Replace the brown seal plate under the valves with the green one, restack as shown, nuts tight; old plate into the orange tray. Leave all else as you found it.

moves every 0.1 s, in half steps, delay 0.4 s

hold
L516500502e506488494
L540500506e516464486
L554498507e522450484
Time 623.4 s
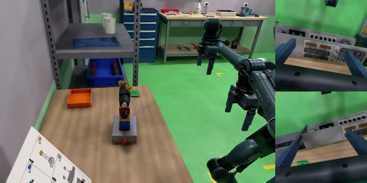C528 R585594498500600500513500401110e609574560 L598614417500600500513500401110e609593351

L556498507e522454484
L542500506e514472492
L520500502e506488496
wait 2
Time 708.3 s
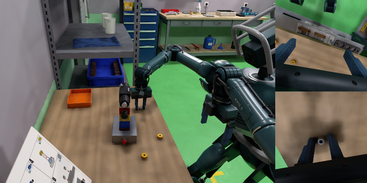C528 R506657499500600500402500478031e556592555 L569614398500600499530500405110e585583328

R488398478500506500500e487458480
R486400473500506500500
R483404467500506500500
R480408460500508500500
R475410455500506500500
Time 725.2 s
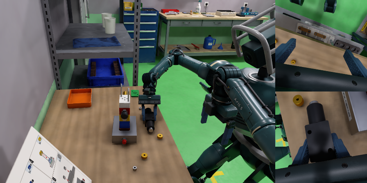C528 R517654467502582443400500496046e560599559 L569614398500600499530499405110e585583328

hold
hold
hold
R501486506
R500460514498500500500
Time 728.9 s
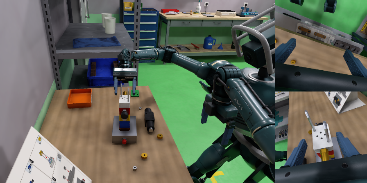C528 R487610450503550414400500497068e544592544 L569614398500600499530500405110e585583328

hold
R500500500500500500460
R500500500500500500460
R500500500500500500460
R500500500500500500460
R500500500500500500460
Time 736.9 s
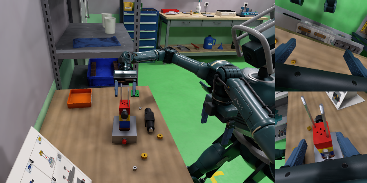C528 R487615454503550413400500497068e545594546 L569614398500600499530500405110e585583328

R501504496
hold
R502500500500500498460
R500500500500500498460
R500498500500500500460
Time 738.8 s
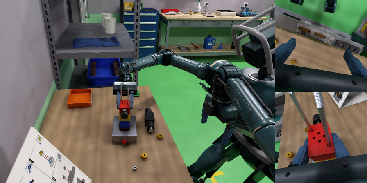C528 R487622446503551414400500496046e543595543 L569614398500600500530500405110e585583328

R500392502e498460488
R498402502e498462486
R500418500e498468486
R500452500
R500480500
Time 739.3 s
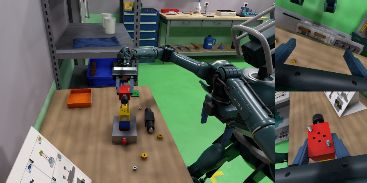C528 R487598446504551414400500496046e542587540 L569614398500600499530500405110e585583328

hold
hold
hold
hold
R502494500
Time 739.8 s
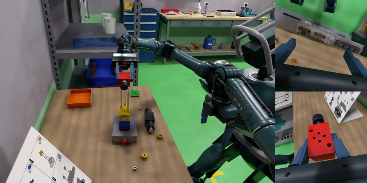C528 R487588447503551414400500496046e542582538 L569614398500600499530499405110e585583328

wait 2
R469496513496504499500
R435500526496508499500
R411510536498512500500
R409520535500514500500
R420542531500514502500
R433566527498514502500
R448586522498512500500
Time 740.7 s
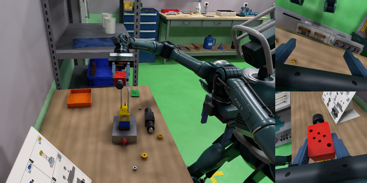C528 R478588450501550413400501500046e539583534 L569614398500600499530499405110e585583328

R461594516498512500500e495534503
R472598511500514502500
R478600511500514502500
R482600509498512500500
R487600506498512500500
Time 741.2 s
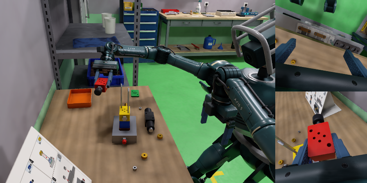C528 R458608457489550414401501513046e534591530 L569614398500600499530499405110e585583328

R489600506500514500500
R493598507500512500500
R495586503498510502500
R498572502498508502500
R502548500e497516495
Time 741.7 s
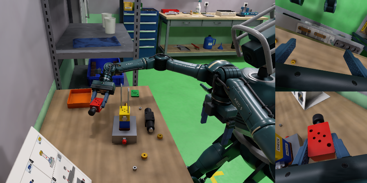C528 R453636459478550416403500526046e535602532 L569614398500600499530500405110e585583328

R502528502e499508496
R502508502
hold
hold
R502500500
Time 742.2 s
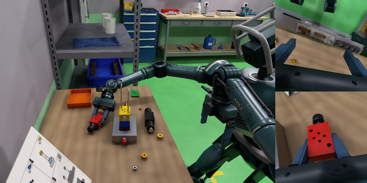C528 R452654460473549417405500531046e535610531 L569614398500600499530500405110e585583328

R502500500500500498522
hold
hold
hold
hold
hold
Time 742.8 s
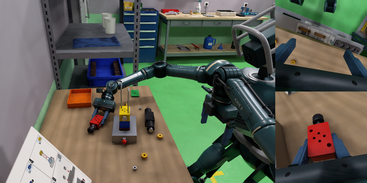C528 R452654460473550418405500531052e535609531 L569614398500600499530500405110e585583328

R502496502
R506470513500496500500
R514440525500492500500
R531414523500486500500
R547406512500480500500
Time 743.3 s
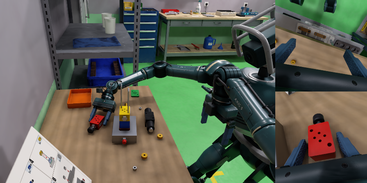C528 R452654460473550418405501531068e535609532 L569614398500600499530500405110e585583328

R563406500500476500500
R574414492500476500500
R587424486500476500500
R594438483500476500500
R590458485500478500500e531486532
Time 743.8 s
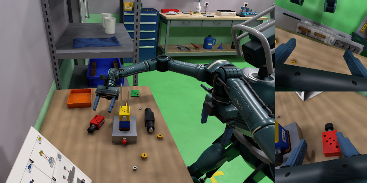C528 R462633464485550415402500518068e539601539 L569614398500600500530500405110e585583328

R579476489498482500500e528486527
R548490494498490498500e516494515
hold
R502500498
R500500500500498500500
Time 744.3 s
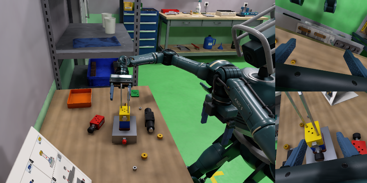C528 R485619460501550413400499498068e547596548 L569614398500600500530500405110e585583328

hold
hold
hold
hold
hold
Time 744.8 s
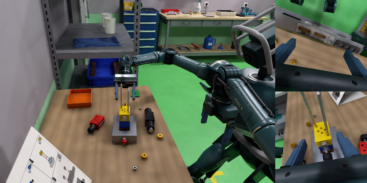C528 R487618460503550413400500496068e548596549 L569614398500600499530500405110e585583328

R498500500
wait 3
R501520480
R501540458
R503550446
R503548448
R503538460
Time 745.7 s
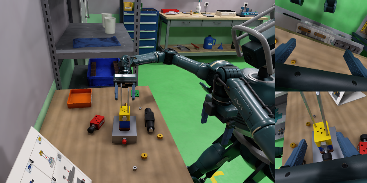C528 R487618460503550413400500496068e547596548 L569614398500600499530500405110e585583328

R501526472
R500512488
hold
R500500500
R500500500500500500460
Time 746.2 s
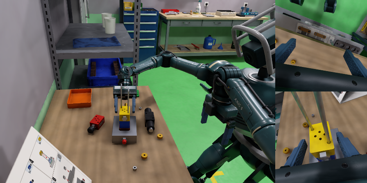C528 R487630447504550413400500496068e542599543 L569614398500600499530500405110e585583328

R500500500500500500460
R500500500500500500460
R500500500500500500460
R500500500500500500460
R500500500500500500490
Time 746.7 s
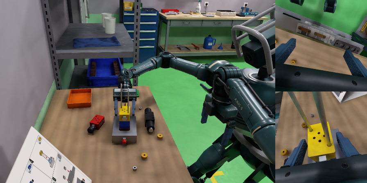C528 R487631446503550413400500496054e542599543 L569614398500600499530500405110e585583328

R500500500500500500490
R500500500500500500490
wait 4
R500480500
R500460500
R500426500
R500402500
R500394500e499462494
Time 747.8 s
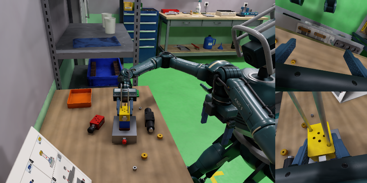C528 R487631446503550414400500496046e542599543 L569614398500600499530500405110e585583328

R500398500e499458492
R498398502
R498400502
R498410500
R498424500
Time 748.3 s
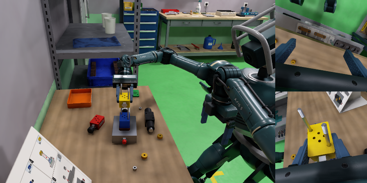C528 R487608446503551414400500496046e542590542 L569614398500600499530499405110e585583328

R498454502
hold
hold
hold
R481494529498504500500
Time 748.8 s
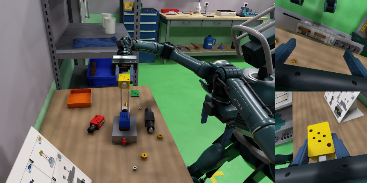C528 R487588447503550414400500496046e541583538 L569614398500600499530500405110e585583328

R460494560498508500500
R441494583498512500500
R439498587500512500500e505500505
R439510587500512500500e502502502
R443526584500510500500e498510500
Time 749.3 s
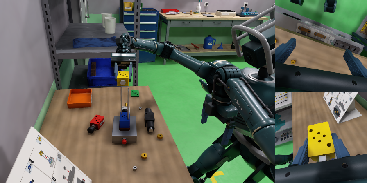C528 R481588455500550413400500500046e542584539 L569614398500600499530499405110e585583328

R449550577500510500500e499522504
R455568565500512502500e499526508
R463584551500512502500
R471592542500512500500
R478596535498512500500
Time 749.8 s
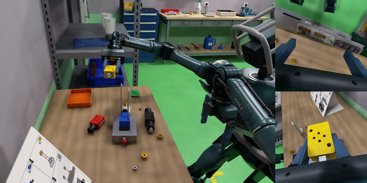C528 R466596477491550414401501510046e542587540 L569614398500600499530500405110e585583328

R481598529500510500500
R484600526500510500500
R487600520500512500500
R491600517500512500500e503534507
R494600513500510500500e506530503
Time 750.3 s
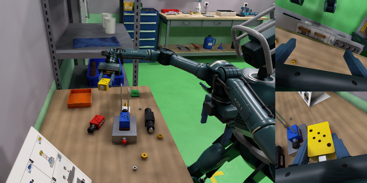C528 R459619486483550415402500520046e543597543 L569614398500600499530500405110e585583328

R496592510500508500500e500530498
R499576504500506500500e502532498
R502548502498504502500e498518498
R502530502e500512498
R500510500
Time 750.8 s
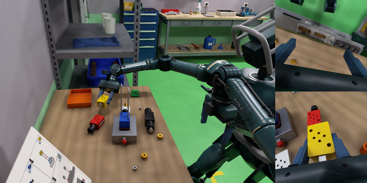C528 R456649490475550417405500530046e543606544 L569614398500600499530499405110e585583328

hold
hold
R502504500
R502504500500500498522
hold
